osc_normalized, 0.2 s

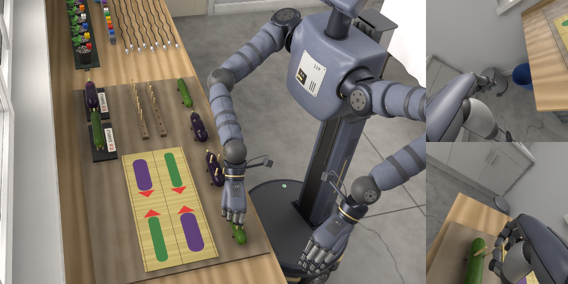R 515 256 851, 2 10 -99, 45 89 10, 0, tips 18 37 106, 19 54 108, 6 43 70, -10 41 62, -22 39 56. L 430 510 973, 0 0 -100, -97 -22 0, 96, tips 15 12 123, 21 -106 124, 4 -106 125, -13 -107 122, -28 -104 102. Base. Camera 1068 981 2042, -37 -62 -69, -88 46 6

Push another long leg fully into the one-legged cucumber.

[0.002, 0.000, -0.014, 0.000, 0.000, 0.000, 1.00, 0.000, 0.000, 0.000, 0.000, 0.000, 0.000, 0.000, 0.000, 0.000, 0.000, 0.000, 0.000, 0.000, 0.000, 0.000, 0.000, 0.000, 0.000, 0.000, 0.000, 0.000, -1.00, 0.000, 0.000, 0.000, 0.000, 0.000, 0.000, 0.000, 0.000, 0.000, 0.000, 0.000, 0.000, 0.000, 0.000, 0.000, 0.000, 0.000, 0.000]
